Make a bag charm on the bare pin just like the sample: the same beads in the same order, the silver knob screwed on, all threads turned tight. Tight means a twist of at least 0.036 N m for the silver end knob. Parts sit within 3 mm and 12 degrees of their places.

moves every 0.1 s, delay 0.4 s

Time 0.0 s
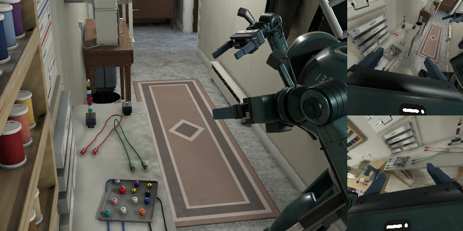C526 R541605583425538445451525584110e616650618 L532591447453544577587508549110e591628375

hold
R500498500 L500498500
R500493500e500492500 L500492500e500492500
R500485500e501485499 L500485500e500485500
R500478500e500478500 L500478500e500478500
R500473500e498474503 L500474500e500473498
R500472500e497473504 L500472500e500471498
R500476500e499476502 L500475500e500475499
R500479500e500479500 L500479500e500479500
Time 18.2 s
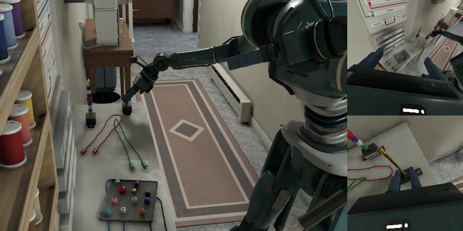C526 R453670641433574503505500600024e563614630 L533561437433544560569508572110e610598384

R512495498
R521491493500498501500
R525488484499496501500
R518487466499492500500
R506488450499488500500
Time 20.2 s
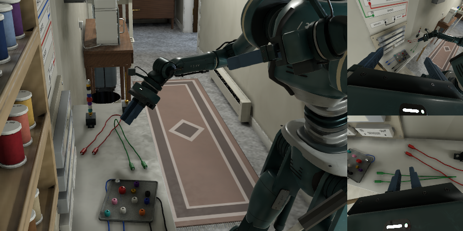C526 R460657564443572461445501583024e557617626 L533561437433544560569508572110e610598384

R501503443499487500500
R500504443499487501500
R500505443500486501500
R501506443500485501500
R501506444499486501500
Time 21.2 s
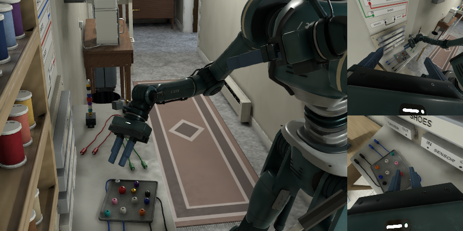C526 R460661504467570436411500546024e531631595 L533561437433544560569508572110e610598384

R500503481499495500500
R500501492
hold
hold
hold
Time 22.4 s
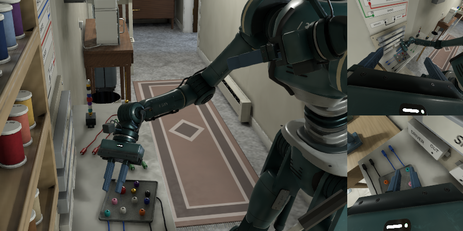C526 R460665480481569430404500527024e521630574 L533561437433544560569508572110e610598384

R496517494
R499515498
R500512500
R500508500
hold
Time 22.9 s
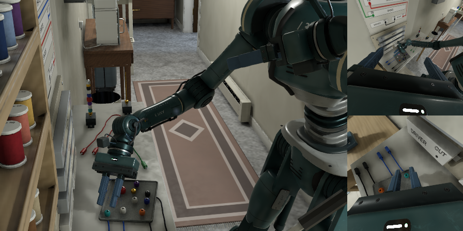C526 R457672474481569430404500527024e520630567 L533561437433544560569508572110e610598384

R500500500
R500499500501500501495
R500500501
R500500500500500500500
R500500500499500499495
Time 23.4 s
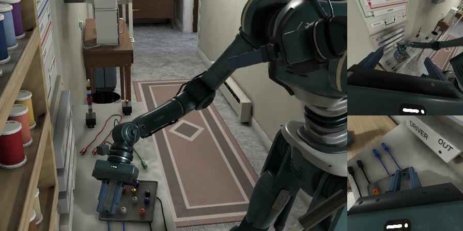C526 R457677473481569430404500527024e521630565 L533561437433544560569508572110e610598384

hold
R500500500500500500495
hold
hold
hold
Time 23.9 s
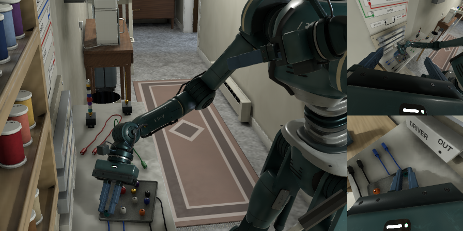C526 R457677473481569430404500527016e521630565 L533561437433544560569508572110e610598384

hold
R500494500
R500487501
R500478508500502500500
R500472517500504500500e503501520
R500472532500507500500e508503531
R500475544500510500500e512503539
R500477551500512500500
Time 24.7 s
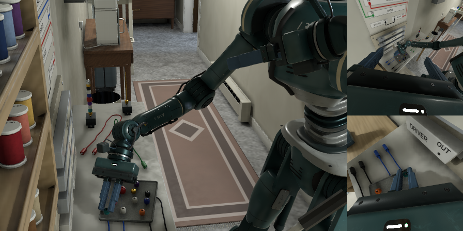C526 R457674474481569430404500527015e520630566 L533561437433544560569508572110e610598384

R500477551500512499500
R500478551500512499500
R500480552500511500500
R500481553500511500500
R500482554500511499500
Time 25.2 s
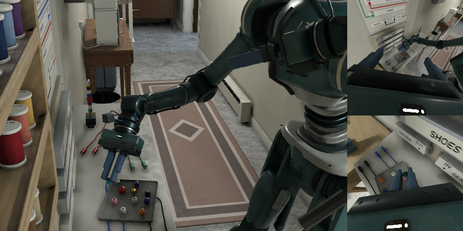C526 R457660491470569434409499541015e525631582 L533561437433544560569508572110e610598385

R500484554500512499500
R500485554500513500500e522488535
R500486555500514500500e524487533
R500488555500514500500
R499489556500513500500
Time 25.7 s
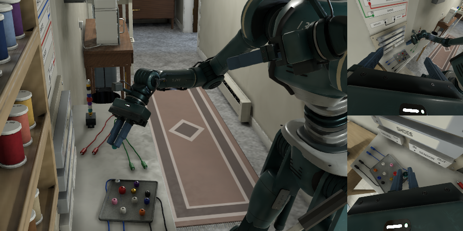C526 R457650519457569441419500559015e532627603 L533561437433543560569508572110e610598385

R499490556500513500500
R499491556500513500500
R500492556500514500500e527485520
R500492556500514500500e528489515
R500493557501513500500e527493511
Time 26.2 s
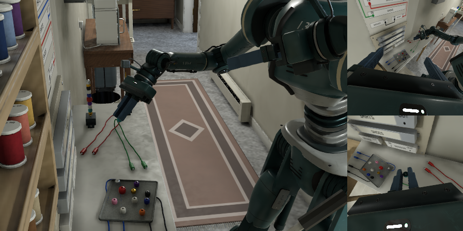C526 R457642548444569453435500576015e545619621 L533561437433543560569508572110e610598385

R500494558501513500500
R500495558500513499500
R500496558500513499500
R500497558500514500500
R500497558500514500500
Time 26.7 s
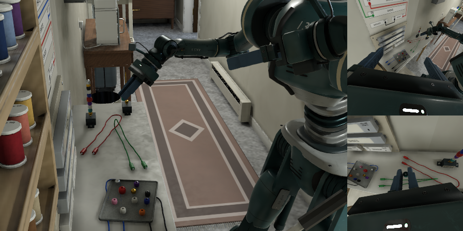C526 R458637577435568467455500589015e559611631 L533561437433544560569508572110e610598384

R500497559501514500500
R501498559501514500500
R501498558500514500500
R501499553500513500500
R501499545501511500500
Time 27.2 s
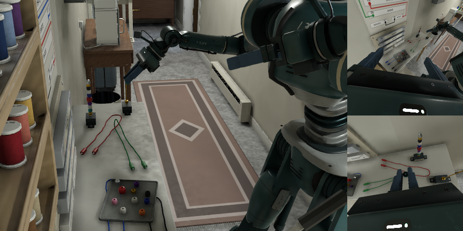C526 R459635607429568483478501597015e570611632 L533561437433544560569508572110e610598384

R501500532501508500500e501496502
R500499520500505500500
R500500509
R500500503
hold
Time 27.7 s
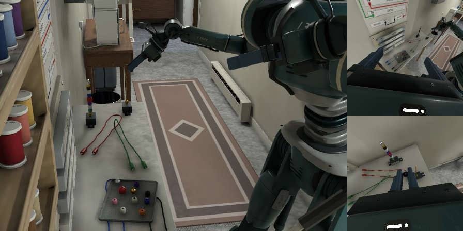C526 R460634635427569500500500600015e573612631 L533561437433544560569508572110e610598384

hold
R495501500
R489501501
R485503502
R485505502
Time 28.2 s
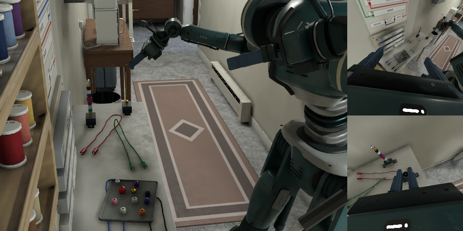C526 R460634641427569503505500600015e573611632 L533561437433544560569508572110e610598384

R490507500
R496508500
R499509500
R500512500
R500519500
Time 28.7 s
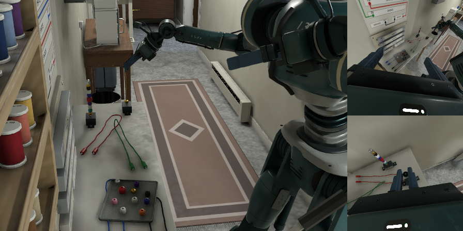C526 R454635642427569503505500600015e568610633 L533561437433544560569508572110e610598384

R500527500
R500536500
R500542500
R500543500
R500538500
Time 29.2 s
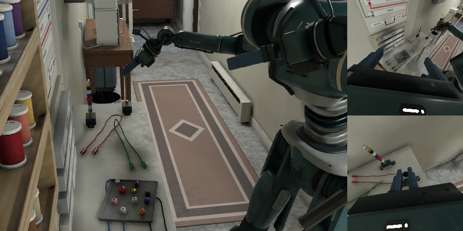C526 R453643642427569503505500600015e568611632 L533561437433544560569508572110e610598384

R500527500
R500517500500500500510
R500508500
hold
hold
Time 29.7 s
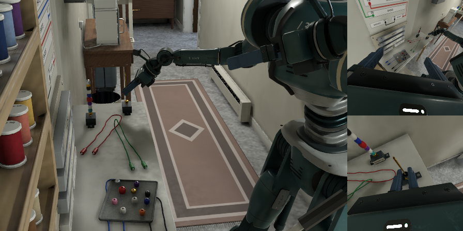C526 R453663641427569503504500600015e567617628 L533561437433544560569508572110e610598384

hold
hold
R505497500
R512495499
R522492493500499500500
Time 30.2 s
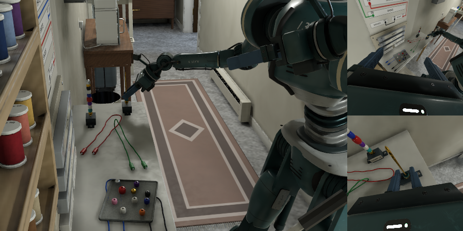C526 R453666641427569503504500600025e566618627 L533561437433544560569508572110e610598384

R526489485500497500500
R519489468500492500500
R509490452500488500500
R503491444500486499500
R502491442500486499500
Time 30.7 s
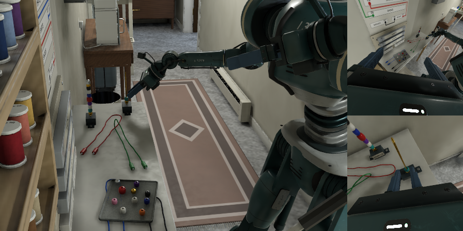C526 R460664640427569502503500600025e572618627 L533561437433544560569508572110e610598384

R501491442500486500500
R502493442500486500500
R502494443500487500500e490500501
R503495443500487500500
R503496443500486499500
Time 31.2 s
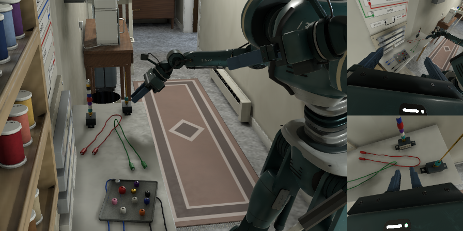C526 R463658614429569487482500598025e577618627 L533561437433544560569508572110e610598384

R503498443500484499500
R503499443500484500500
R503499442499484500500
R503500443500485500500
R503501444500485500500
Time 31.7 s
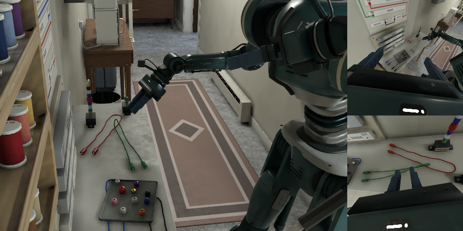C526 R464656584434570471459499591025e571619626 L533561437433544560569508572110e610598384

R504502444500486499500
R504502443500486499500
R503504444500486500500
R503505444500486500500
R504506444499486500500
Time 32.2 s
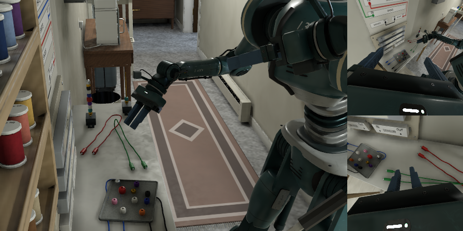C526 R465656554445570454435499576025e559623622 L533561437433544560569508572110e610598384

R504506444500486500500
R504508445500486500500
R503508445500485500500
R504510445500485499500
R503510447500486499500
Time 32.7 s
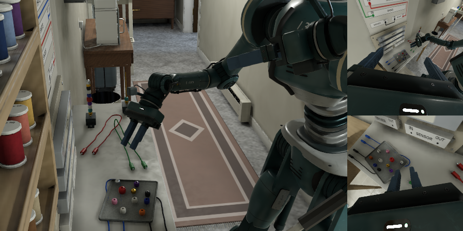C526 R466658527457570443420499560025e545630608 L533561437433544560569508572110e610598384

R503510451500488500500
R503508459500489500500
R502506471500492500500
R501504482500495500500
R501502492
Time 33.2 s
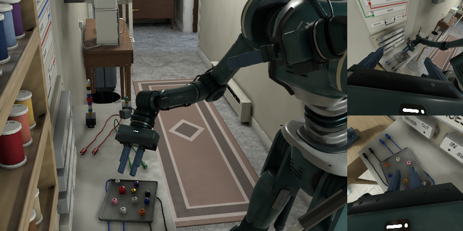C526 R468664495476571434406500534025e532634589 L533561437433544560569508572110e610598384

hold
hold
hold
hold
hold
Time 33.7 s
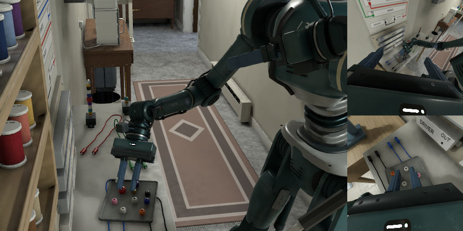C526 R469666484483571432403500524025e527634578 L533561437433544560569508572110e610598384

R499504495
R497507490
R496512484
R495516482
R496518487
R498517494e504504489
R500515498
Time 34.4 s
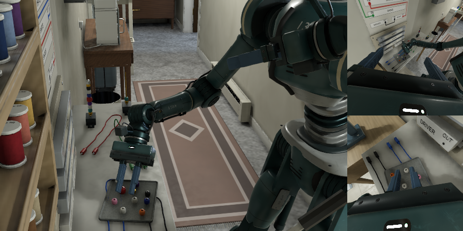C526 R468668481483571432403500525025e527634577 L533561437433544560569508572110e610598384

R500512500
R500507500
R500503500
hold
R500499500500500500495
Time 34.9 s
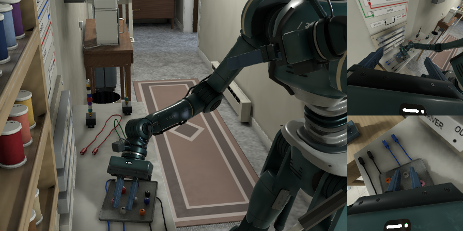C526 R467676477483571432403500524025e527635570 L533561437433544560569508572110e610598384

R500500500
hold
R500500500500500500495
hold
R500500500500500500495
hold
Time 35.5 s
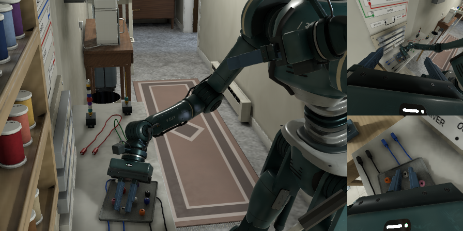C526 R467678477483571432403500524020e527635569 L533561437433544560569508572110e610598384

hold
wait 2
R500493500
R500486501500501500500
R499476510500503500500
R499471521500505500500
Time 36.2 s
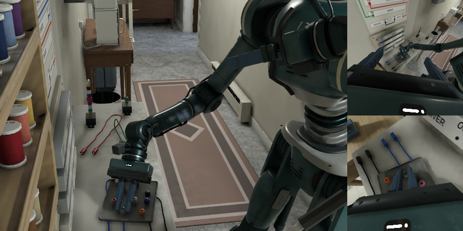C526 R467678477483571432403500524015e527635569 L533561437433544560569508572110e610598384

R498471536500508500500
R497474546500511500500
R497475552500512500500
R497476553500513500500e516496539
R497477554500513499500e517495537
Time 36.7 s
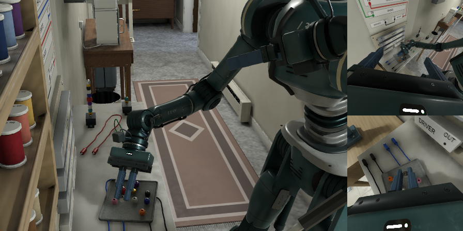C526 R467669481480571432404500528015e527635574 L533561437433544560569508572110e610598384

R497479554500512499500
R496480556500512500500
R496482556500512500500
R496484557500513500500
R496485557500515500500
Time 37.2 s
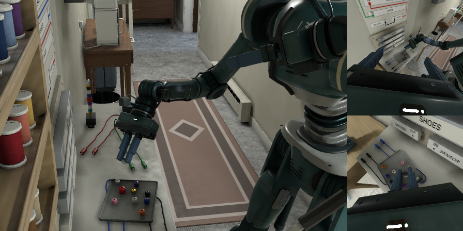C526 R465655507465571438413500549015e534633594 L533561437433543560569508572110e610598385

R496486558500515500500e524485530
R496488558500515500500
R496489558500515500500
R496490559500515499500
R496491559500514499500
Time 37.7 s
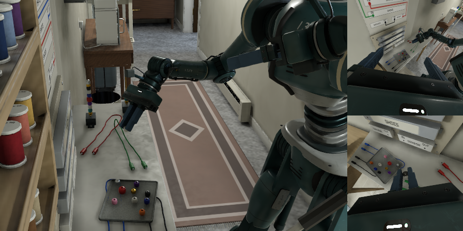C526 R464646537452571448427500568015e544625614 L533561437433543560569508572110e610598384

R496493560500514500500
R496494560501515500500
R496494561501515500500
R496494561500515500500
R497496561500515500500
